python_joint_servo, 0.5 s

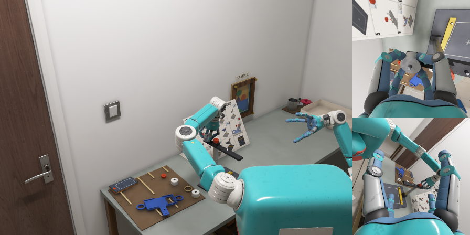R joints 54 33 -2 105 125 -80 58, 391 -106 405, -28 96 -7, 96 28 1, 126, tips 0 -73 123, 72 0 123, 0 72 123, -72 0 123. L joints 95 51 -71 72 -97 99 -50, 600 285 243, 17 20 -96, 3 -98 -20, 33, tips 0 22 122, 23 0 122, 0 -24 122, -24 0 122. Torso joints 365. Base. Camera -1064 450 1253, 88 0 -47, -1 -100 -3
right.servo_j([0.937, 0.575, -0.034, 1.829, 2.175, -1.396, 1.010])
right.gripper.move(0.126)
right.move_thumb(0.000, -0.073, 0.123)
right.move_index(0.072, 0.000, 0.123)
right.move_middle(0.000, 0.072, 0.123)
right.move_ring(-0.072, 0.000, 0.123)
left.servo_j([1.656, 0.885, -1.232, 1.249, -1.698, 1.723, -0.872])
left.gripper.move(0.033)
left.move_thumb(0.000, 0.022, 0.122)
left.move_index(0.023, 0.000, 0.122)
left.move_middle(0.000, -0.024, 0.122)
left.move_ring(-0.024, 0.000, 0.122)
torso.move(0.365)
base.move(0.000, 0.000, 0.000)

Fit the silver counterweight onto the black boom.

left.servo_j([1.660, 0.885, -1.231, 1.247, -1.696, 1.727, -0.874])
left.gripper.move(0.041)
left.move_thumb(0.000, 0.028, 0.122)
left.move_index(0.027, 0.000, 0.123)
left.move_middle(0.000, -0.028, 0.123)
left.move_ring(-0.029, 0.000, 0.123)
